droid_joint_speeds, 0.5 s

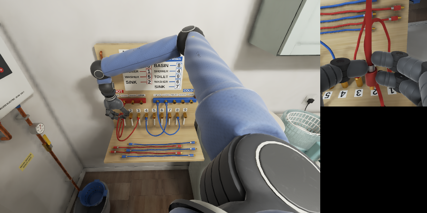R joints 103 50 -117 99 -76 -6 106, 796 -432 334, 11 -17 -98, 85 53 0, 6, tips 0 -19 160, 15 6 161, -15 14 161. Torso joints 936. Base. Head -48 37. Camera 116 -74 966, 53 -59 -60, -74 -67 0

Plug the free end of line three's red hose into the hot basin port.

[-0.04, -0.24, -0.08, -0.55, 0.17, 0.20, -0.50, 1.00, 0.000, 0.016, -0.009, 0.000, -0.012, -0.007, 0.000, -0.010, -0.008, -0.004, 0.000, 0.000, -0.002, 0.00, 0.00]
